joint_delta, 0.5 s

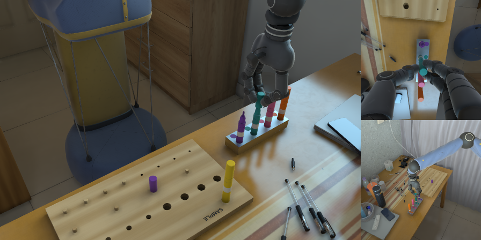R joints 115 0 -122 71 -69 36 -22, 870 112 161, -5 -1 -100, -100 -4 5, 4, tips 0 -14 175, 15 13 177, -15 13 177. Torso joints 552. Base. Camera 1369 -461 686, -65 42 -64, 54 84 0

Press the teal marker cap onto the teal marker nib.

R488501499502507488505496t500517492i500486494m500485493 B500500500
